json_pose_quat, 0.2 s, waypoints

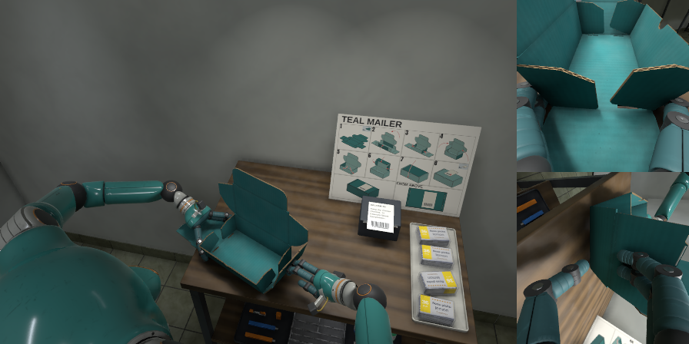R 480 -180 877, 5 87 -49, -13 49 86, 36, tips 0 -27 145, 12 26 146, -12 26 146. L 475 105 820, 6 -91 -42, -100 -4 -4, 126, tips 0 84 140, 12 -82 142, -12 -79 144. Base. Camera -24 -545 1791, 55 52 -65, 66 -75 -6
{"right": {"position": [0.480, -0.180, 0.877], "rotation": [0.055, -0.042, 0.862, 0.502], "gripper": 0.036, "thumb": [0.000, -0.027, 0.145], "index": [0.012, 0.026, 0.146], "middle": [-0.012, 0.026, 0.146]}, "left": {"position": [0.475, 0.105, 0.820], "rotation": [0.361, 0.601, -0.590, 0.401], "gripper": 0.126, "thumb": [0.000, 0.084, 0.140], "index": [0.012, -0.082, 0.142], "middle": [-0.012, -0.079, 0.144]}, "base": [0.000, 0.000, 0.000]}

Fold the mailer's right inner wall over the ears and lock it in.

{"right": {"position": [0.480, -0.152, 0.886], "rotation": [0.051, -0.048, 0.794, 0.604], "gripper": 0.035, "index": [0.012, 0.026, 0.147], "middle": [-0.012, 0.026, 0.147]}, "left": {"position": [0.476, 0.105, 0.820], "rotation": [0.363, 0.599, -0.589, 0.403], "thumb": [0.000, 0.070, 0.147], "index": [0.012, -0.070, 0.147], "middle": [-0.012, -0.069, 0.148]}}
